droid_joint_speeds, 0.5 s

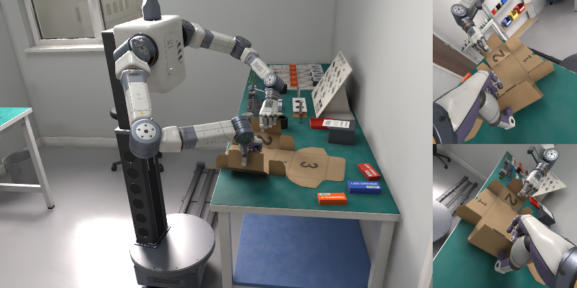R joints 33 46 -52 98 88 -61 -58, 459 -146 74, 0 8 -100, 3 100 8, 31, tips 16 15 107, 16 77 107, 6 44 74, -10 41 66, -21 39 60. L joints 59 50 -88 95 108 -46 -66, 468 144 74, 0 -8 -100, 3 100 -8, 31, tips 17 -14 108, 16 -77 108, 6 -44 74, -10 -41 66, -21 -39 60. Torso joints 790. Base. Camera 769 -1355 764, -30 84 -44, 95 31 -6

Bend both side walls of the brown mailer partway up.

[-0.01, 0.03, 0.02, 0.01, 0.03, -0.02, -0.02, 0.73, 0.001, 0.002, -0.002, 0.000, 0.000, 0.000, 0.000, 0.000, 0.000, -0.002, 0.000, 0.002, 0.000, 0.000, 0.000, -0.01, 0.03, 0.03, 0.01, 0.01, -0.03, -0.02, 0.73, -0.001, -0.002, -0.001, 0.000, 0.000, 0.000, 0.000, 0.000, 0.000, 0.000, 0.000, 0.000, 0.000, 0.000, 0.000, 0.000, 0.000, 0.000, 0.000]
